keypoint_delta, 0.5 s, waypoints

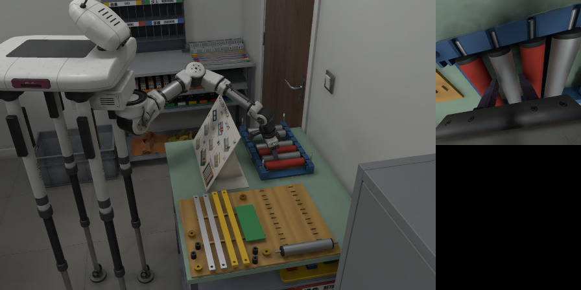R 244 1112 1633, 25 97 5, -19 0 98, 43. Base. Camera 1169, -1 54 84, 100 2 0

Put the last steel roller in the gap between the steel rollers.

R500455500 B500500500
